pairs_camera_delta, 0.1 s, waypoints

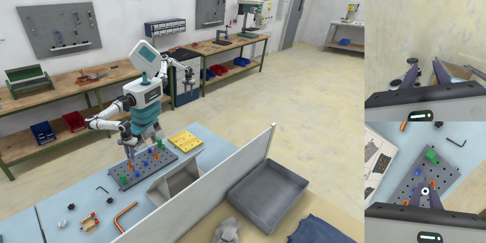R -350 242 1404, 2 83 56, -94 -18 29, 23. L 66 -284 2146, 2 83 56, 91 22 -35, 50. Base. Camera 1147, -2 -83 -56

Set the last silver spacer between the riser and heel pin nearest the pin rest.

R: position x=+0 y=+7 z=+5 rotation rx=+0.0 ry=-0.2 rz=-0.1 grip=-23 | L: position x=-1 y=-1 z=+1 rotation rx=+0.0 ry=+0.6 rz=+0.2 | base forward=+0 left=+0 turn_left=+0.0
